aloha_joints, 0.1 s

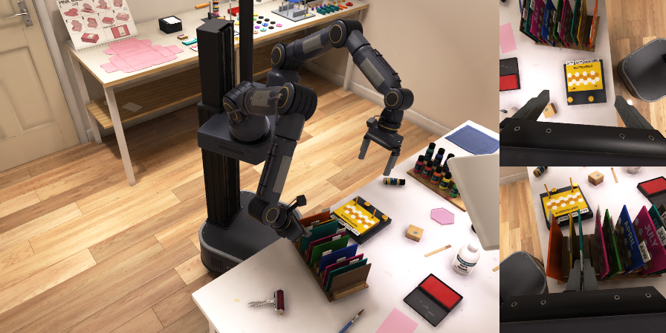R joints 22 54 -51 95 77 74 23, 410 -438 861, 45 52 -73, 76 -65 0, 3. L joints -35 67 -7 54 9 64 81, 536 -174 997, -7 -33 -94, -80 59 -14, 110. Torso joints 572. Base. Camera 623 -1262 1826, -35 69 -64, 89 45 0
[-0.617, 1.164, -0.119, 0.936, 0.156, 1.114, 1.418, 1.00, 0.392, 0.935, -0.889, 1.654, 1.335, 1.294, 0.398, 0.03, 0.572, 0.000, 0.000, 0.000]

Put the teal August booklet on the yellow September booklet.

[-0.617, 1.164, -0.119, 0.938, 0.156, 1.112, 1.418, 1.00, 0.379, 0.832, -0.955, 1.658, 1.251, 1.382, 0.474, 0.00, 0.573, 0.000, 0.000, 0.000]
